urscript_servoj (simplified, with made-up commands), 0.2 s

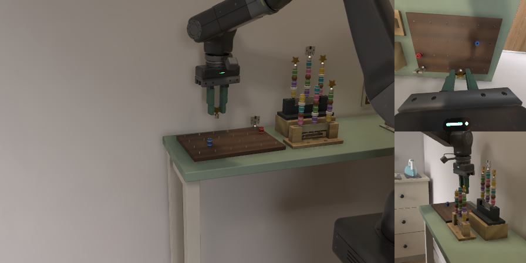R joints -39 38 74 -1 65 25, 535 289 929, 5 1 -100, -24 97 0, 24. Torso joints 387. Camera -578 574 1262, 93 -19 -33, -21 -98 -1
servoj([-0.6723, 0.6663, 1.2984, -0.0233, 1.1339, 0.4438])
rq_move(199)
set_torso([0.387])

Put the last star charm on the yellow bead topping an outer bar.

servoj([-0.6263, 0.5647, 1.3763, -0.0070, 1.1538, 0.1005])
rq_move(218)
